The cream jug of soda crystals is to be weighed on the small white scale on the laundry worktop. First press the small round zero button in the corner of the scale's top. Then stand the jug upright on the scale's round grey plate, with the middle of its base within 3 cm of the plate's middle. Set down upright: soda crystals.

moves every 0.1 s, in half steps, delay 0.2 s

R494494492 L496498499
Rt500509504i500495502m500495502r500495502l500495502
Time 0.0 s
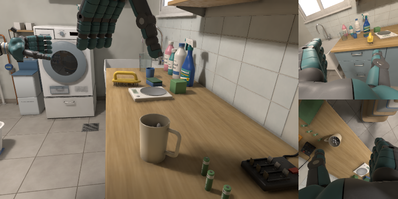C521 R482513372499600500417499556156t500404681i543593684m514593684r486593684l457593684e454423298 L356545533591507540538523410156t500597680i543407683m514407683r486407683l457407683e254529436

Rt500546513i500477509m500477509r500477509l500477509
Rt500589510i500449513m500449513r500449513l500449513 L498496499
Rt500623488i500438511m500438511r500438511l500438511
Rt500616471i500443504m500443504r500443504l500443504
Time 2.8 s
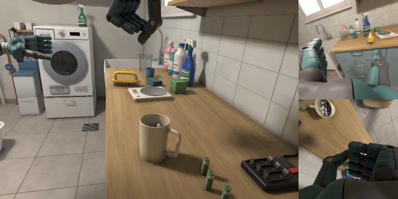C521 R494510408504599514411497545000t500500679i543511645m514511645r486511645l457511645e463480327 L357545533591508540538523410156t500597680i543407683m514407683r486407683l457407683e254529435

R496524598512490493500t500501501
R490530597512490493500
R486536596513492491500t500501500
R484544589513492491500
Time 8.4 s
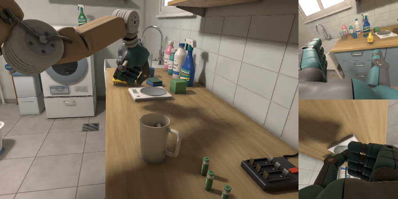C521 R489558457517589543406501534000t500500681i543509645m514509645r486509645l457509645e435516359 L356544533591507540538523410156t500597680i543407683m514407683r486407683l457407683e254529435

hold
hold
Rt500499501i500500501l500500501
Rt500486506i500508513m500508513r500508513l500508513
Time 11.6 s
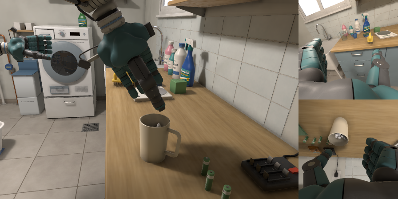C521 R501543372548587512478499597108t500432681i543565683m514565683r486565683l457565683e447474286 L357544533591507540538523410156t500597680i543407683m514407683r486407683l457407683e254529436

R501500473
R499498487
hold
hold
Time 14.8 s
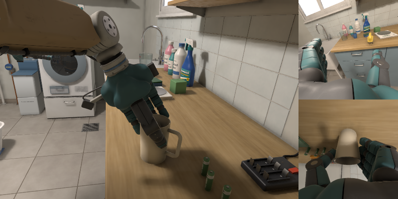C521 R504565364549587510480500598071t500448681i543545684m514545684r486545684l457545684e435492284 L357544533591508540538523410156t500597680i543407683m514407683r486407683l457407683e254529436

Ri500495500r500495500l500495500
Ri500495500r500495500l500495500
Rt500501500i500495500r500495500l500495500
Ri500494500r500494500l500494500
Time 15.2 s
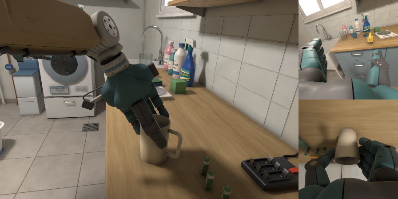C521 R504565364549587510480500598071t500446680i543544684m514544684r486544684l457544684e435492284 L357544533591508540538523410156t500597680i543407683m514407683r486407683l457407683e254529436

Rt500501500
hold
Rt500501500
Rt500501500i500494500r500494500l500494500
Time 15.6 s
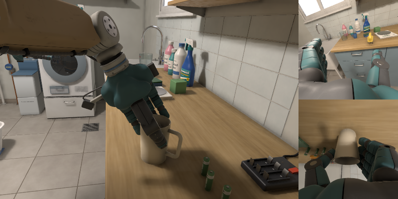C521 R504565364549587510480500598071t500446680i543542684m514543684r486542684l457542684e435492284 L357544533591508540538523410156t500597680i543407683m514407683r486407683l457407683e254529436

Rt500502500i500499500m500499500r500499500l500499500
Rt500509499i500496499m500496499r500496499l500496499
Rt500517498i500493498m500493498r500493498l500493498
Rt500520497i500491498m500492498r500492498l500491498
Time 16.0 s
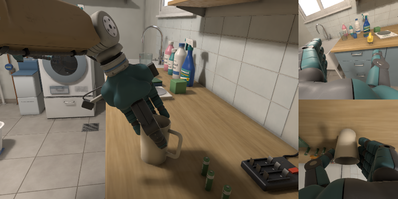C521 R504565364549587510480500598071t500445680i543542684m514542684r486542684l457542684e435492284 L357544533591508540538523410156t500597680i543407683m514407683r486407683l457407683e254529436

hold
Rt500520498m500492499r500492499
hold
hold
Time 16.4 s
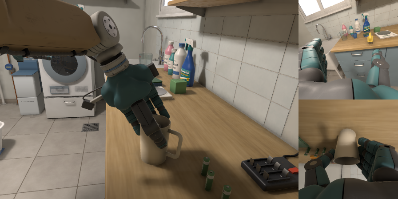C521 R504565364549587510480500598068t500447680i543541683m514541683r486541683l457541683e435492284 L357544533591508540538523410156t500597680i543407683m514407683r486407683l457407683e254529436

hold
hold
R498494501
hold
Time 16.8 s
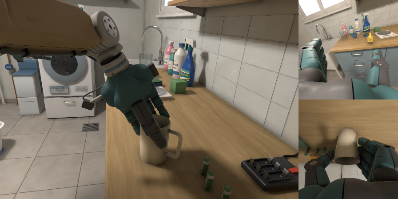C521 R504565364549587510480500598068t500447680i543541683m514541683r486541683l457541683e435492284 L357544533591508540538523410156t500597680i543407683m514407683r486407683l457407683e254529436

hold
hold
R496476499
R497456503
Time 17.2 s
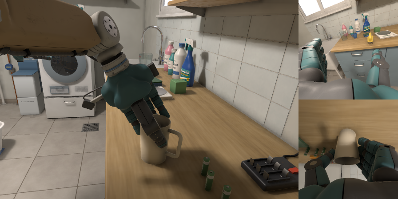C521 R504565365549587510480500598068t500447680i543541683m514541683r486541683l457541683e435492284 L357544533591508540538523410156t500597680i543407683m514407683r486407683l457407683e254529436

R497438512500498500500
R496432522500496500500
R497442549500490500500
R498462574500484500500
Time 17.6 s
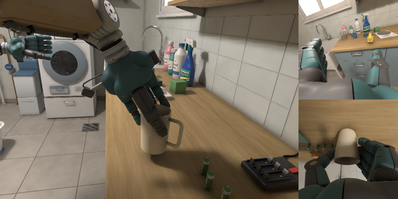C521 R504556366549587511479500598068t500447680i543541683m514541683r486541683l457541683e439485283 L357544533591507540538523410156t500597680i543407683m514407683r486407683l457407683e254529436

R498480591500480500500
R498490597501478498500
R498494599501478498500
R498494597501480498500
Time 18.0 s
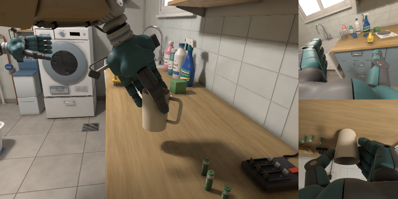C521 R505549383547587517467500594068t500447680i543541683m514541683r486541683l457541683e443490292 L357545533591508540538523410156t500597680i543407683m514407683r486407683l457407683e254529436

R498494597501480498500
R498494597501480498500
R498492597500478500500
R498492597500478500500
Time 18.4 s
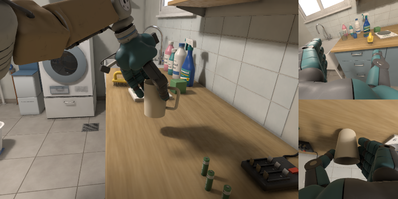C521 R505550405544587524452500588068t500447680i543541683m514541683r486541683l457541683e442506311 L357544533591508540538523410156t500597680i543407683m514407683r486407683l457407683e254529435

R499494595501480498500
R499494595502480499500
R498492597502480499500
R499492595501480498500
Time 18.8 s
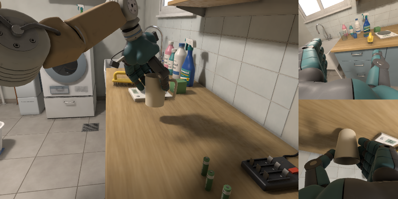C521 R505550427539587530439500579068t500447680i543541683m514541683r486541683l457541683e441513333 L357545533591508540538523410156t500597680i543407683m514407683r486407683l457407683e254529435

R498492597501480498500
R500492598502478499500
R499494595502480501500
R499494593502480501500
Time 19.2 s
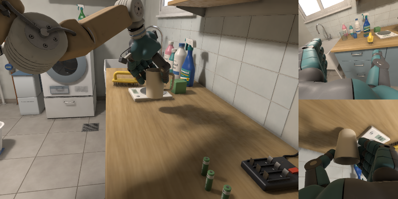C521 R505549448534587536427501568068t500447680i543541683m514541683r486541683l457541683e440513353 L357545533591508540538523410156t500597680i543407683m514407683r486407683l457407683e254529435

R501492594502480499500
R502492592502480499500
R500494583501486498500
R501496573501492498500
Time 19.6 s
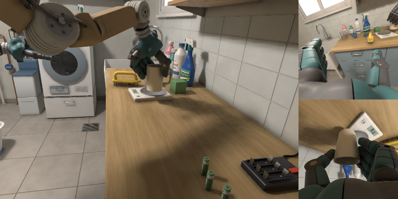C521 R505550470527587541417500556068t500447680i543541683m514541683r486541683l457541683e441507372 L356545533591508540538523410156t500597680i543407683m514407683r486407683l457407683e254529435

R499508556502496499500
R500520539
R500526516
R501520502
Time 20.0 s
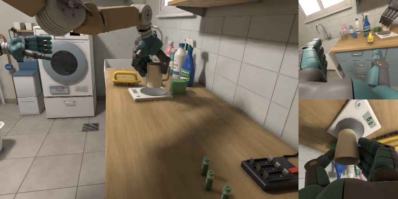C521 R505552486525587543413500550068t500447680i543541683m514541683r486541683l457541683e440496388 L356545533591508540538523410156t500597680i543407683m514407683r486407683l457407683e254529435

R502512494
R500502494
hold
hold
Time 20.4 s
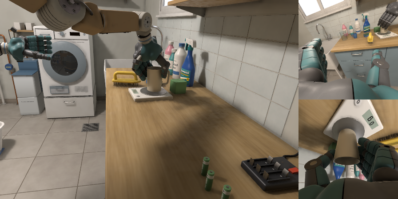C521 R506557488525586543413500550068t500447680i543541683m514541683r486541683l457541683e438494392 L356545533591507540538523410156t500597680i543407683m514407683r486407683l457407683e254529435

hold
hold
hold
hold
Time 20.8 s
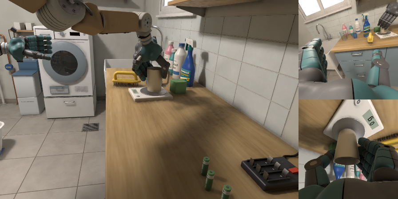C521 R506557488525586544413500550068t500447680i543541683m514541683r486541683l457541683e438494392 L356545533591507540538523410156t500597680i543407683m514407683r486407683l457407683e254529435

R496494491
R497494489
R496494491
hold
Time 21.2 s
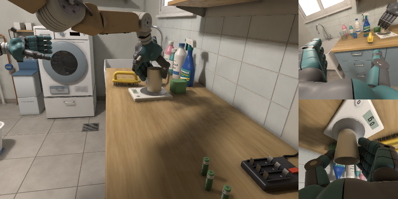C521 R506557488525586543414500550068t500447680i543541683m514541683r486541683l457541683e438494392 L356545533591507540538523410156t500597680i543407683m514407683r486407683l457407683e254529435

hold
hold
hold
hold
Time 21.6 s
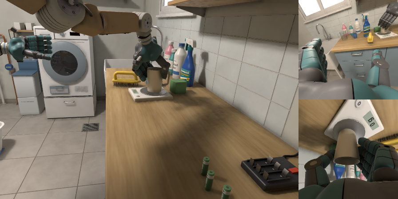C521 R506557487525586544414500550068t500447680i543541683m514541683r486541683l457541683e439495391 L356545533591507540538523410156t500597680i543407683m514407683r486407683l457407683e254529435

hold
hold
hold
R497496495
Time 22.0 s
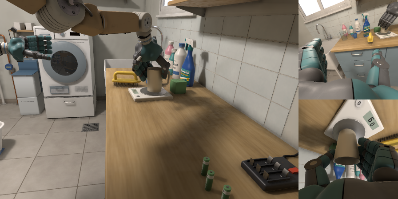C521 R506557487525586544414500550068t500447680i543541683m514541683r486541683l457541683e439495391 L356545533591507540538523410156t500597680i543407683m514407683r486407683l457407683e254529435

R497500495
R495504495
R495504495
R495494495
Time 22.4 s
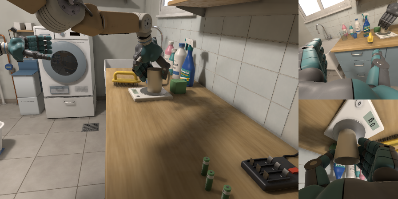C521 R506558487525586544414500550068t500447680i543541683m514541683r486541683l457541683e439494391 L356545533591507540538523410156t500597680i543407683m514407683r486407683l457407683e254529435

hold
hold
hold
hold
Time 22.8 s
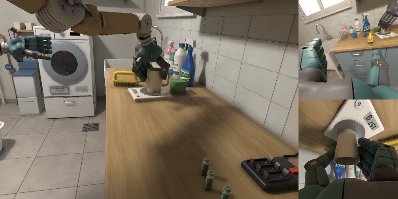C521 R506558487525586544414500550068t500447680i543541683m514541683r486541683l457541683e438494391 L356545533591507540538523410156t500597680i543407683m514407683r486407683l457407683e254529435

hold
hold
hold
R497496495t500514499i500494499m500494499r500494499l500494499
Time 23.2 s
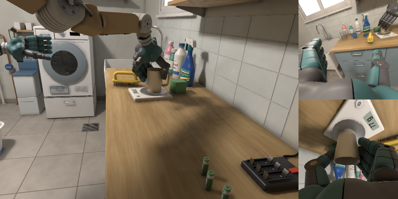C521 R506558487525586544414500550068t500447680i543541683m514541683r486541683l457541683e438494391 L356545533591507540538523410156t500597680i543407683m514407683r486407683l457407683e254529435

Rt500504500i500498500m500498500r500498500l500498500
Rt500499500i500501500m500501500r500501500l500501500
Rt500499500i500502500m500502500r500502500l500502500
Rt500499500i500502500m500502500r500502500l500502500
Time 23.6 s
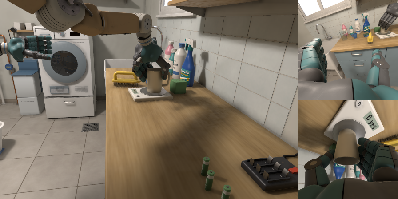C521 R506558487525586544414500550069t500446680i543541684m514541684r486541684l457541684e438494391 L356545533591507540538523410156t500597680i543407683m514407683r486407683l457407683e254529435

Rt500498500i500503500m500503500r500503500l500503500
Rt500494500i500508500m500509500r500508500l500508500
Rt500494500i500509500m500512500r500509500l500509500
Ri500508500m500508500r500508500l500508500
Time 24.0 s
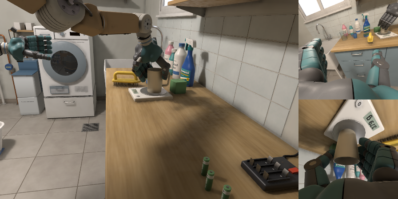C521 R506558487525586544414500550074t500444680i543544684m514544684r486544684l457544684e438494391 L356545533591507540538523410156t500597680i543407683m514407683r486407683l457407683e254529435

R497496495t500499500
Rt500502500
R497492495t500499500i500505500m500505500r500505500l500505500
R497476495t500494500i500510500m500510500r500510500l500510500
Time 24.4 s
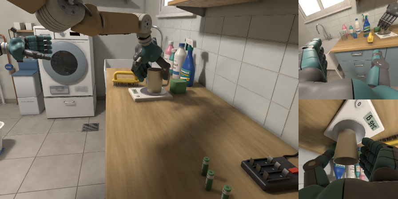C521 R506558487525586543414500550087t500440680i543552684m514552684r486552684l457552684e438494391 L356545533591507540538523410156t500597680i543407683m514407683r486407683l457407683e254529435

R497458495t500488500i500515500m500515500r500515500l500515500
R497440495t500483500i500518500m500518500r500518500l500518500
R497428495500496500500
R497416497500490500500t500491500
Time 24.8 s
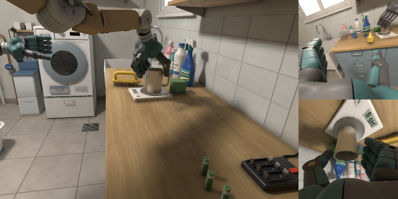C521 R506553487526586544414500550103t500435680i543563684m514563684r486563684l457563684e439495390 L356545533591507540538523410156t500597680i543407683m514407683r486407683l457407683e254529435

R499408498500484500500
R499410498499482502500
R499420496499484502500
R499436496500488500500
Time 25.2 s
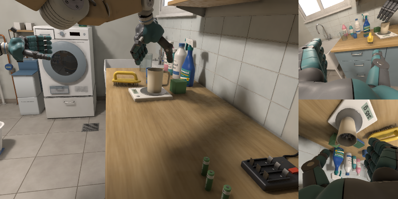C521 R506535487522586546410501543123t500424680i543573684m514573684r486573684l457573684e442492389 L356545533591507540538523410156t500597680i543407683m514407683r486407683l457407683e254529435

R499452496500492500500
R499472498
R499486498500498500500
hold
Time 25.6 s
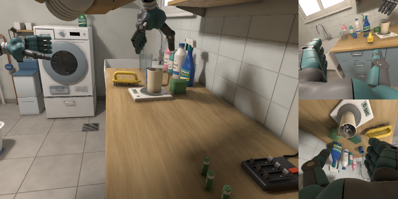C521 R506523487518586547406500535124t500424680i543574684m514574684r486574684l457574684e446486389 L356545533591507540538523410156t500597680i543407683m514407683r486407683l457407683e254529435

hold
hold
R497498497
hold
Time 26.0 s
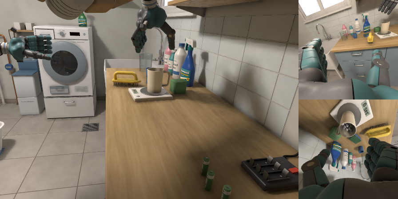C521 R506523487518586547406501534124t500424680i543574684m514574684r486574684l457574684e447485389 L356545533591507540538523410156t500597680i543407683m514407683r486407683l457407683e254529435

R499500498
R499498498
hold
hold
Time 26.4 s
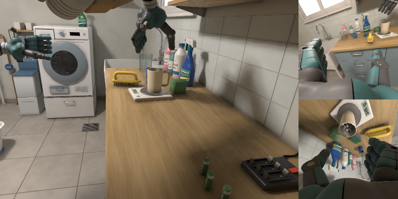C521 R506523487518586547406501535124t500424680i543574684m514574684r486574684l457574684e446485389 L356545533591507540538523410156t500597680i543407683m514407683r486407683l457407683e254529435

hold
hold
hold
hold
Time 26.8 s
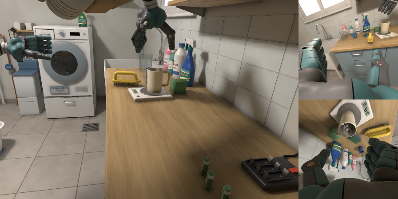C521 R506523487518586547406501535124t500424680i543574684m514574684r486574684l457574684e446485389 L356545533591507540538523410156t500597680i543407683m514407683r486407683l457407683e254529435

hold
hold
hold
hold
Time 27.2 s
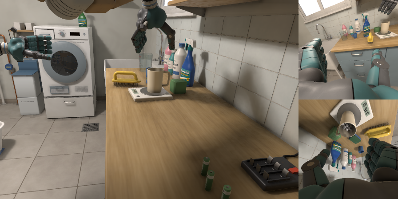C521 R506523487518586547406501535124t500424680i543574684m514574684r486574684l457574684e446485389 L356545533591507540538523410156t500597680i543407683m514407683r486407683l457407683e254529435

hold
hold
hold
hold
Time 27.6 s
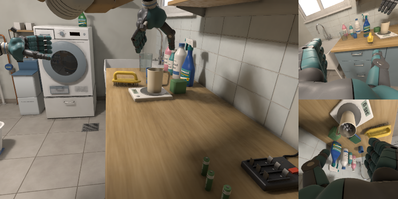C521 R506523487518586547406501535124t500424680i543574684m514574684r486574684l457574684e446485389 L356545533591507540538523410156t500597680i543407683m514407683r486407683l457407683e254529435

hold
hold
hold
hold
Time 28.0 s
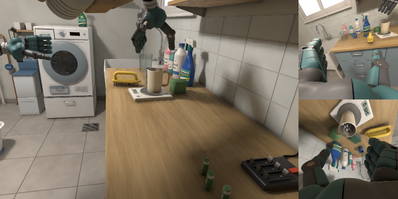C521 R506523487518586547406501535124t500424680i543574684m514574684r486574684l457574684e446485389 L356545533591507540538523410156t500597680i543407683m514407683r486407683l457407683e254529435

hold
hold
hold
hold
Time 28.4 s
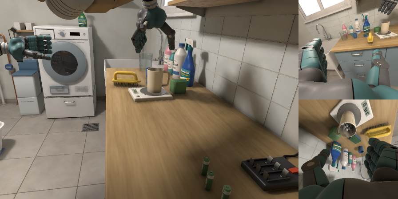C521 R506523487518586547406501535124t500424680i543574684m514574684r486574684l457574684e446485389 L356545533591507540538523410156t500597680i543407683m514407683r486407683l457407683e254529435

hold
hold
hold
hold
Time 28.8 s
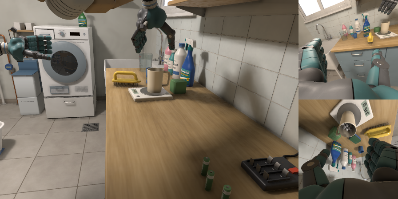C521 R506523487518586547406501535124t500424680i543574684m514574684r486574684l457574684e446485389 L356545533591507540538523410156t500597680i543407683m514407683r486407683l457407683e254529435

done
